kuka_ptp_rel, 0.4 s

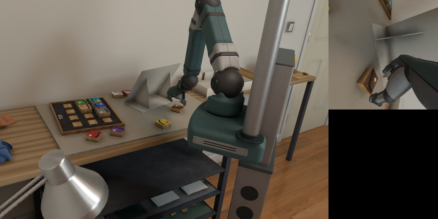R joints 51 38 134 -41 -51, 350 -386 61, -14 -58 -80, 98 -21 -1, 45, tips 15 6 124, 16 88 125, 6 43 74. Torso joints 660. Base. Camera -82 1109 708, 29 -86 -41, -93 -35 8

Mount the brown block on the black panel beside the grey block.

PTP_REL {A1 2.63, A2 -0.28, A3 0.13, A4 -0.70, A5 32.58}
